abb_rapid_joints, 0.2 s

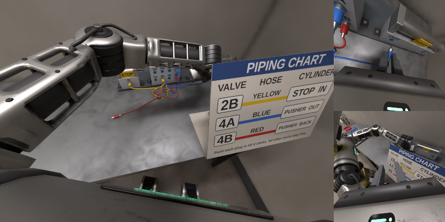R joints 31 69 41 107 -42 109 -14, 255 -335 402, 30 83 -47, 94 -34 0, 28. L joints 89 -3 -102 67 -126 65 109, 591 -89 68, 63 -7 -77, 32 -88 34, 12. Torso joints 392. Base. Head 8 53. Camera 113 10 406, 59 8 -80, 14 -99 0
T_ROB_R: MoveAbsJ [31.0,69.1,41.0,107.4,-41.6,108.9,-14.0], vmax, fine, tool0;
T_ROB_R: g_MoveTo 28.1;
T_ROB_L: MoveAbsJ [88.6,-3.3,-101.6,67.2,-125.6,64.9,108.9], vmax, fine, tool0;
T_ROB_L: g_MoveTo 11.6;
Set_torso [391.9];
Set_base [0.0,0.0,0.0];
Set_head [8.1,53.3];

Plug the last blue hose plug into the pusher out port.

T_ROB_R: MoveAbsJ [30.9,69.1,41.0,107.4,-41.6,108.9,-14.0], vmax, fine, tool0;
T_ROB_L: MoveAbsJ [87.0,-4.5,-102.3,63.9,-126.6,63.0,108.3], vmax, fine, tool0;
T_ROB_L: g_MoveTo 0.3;
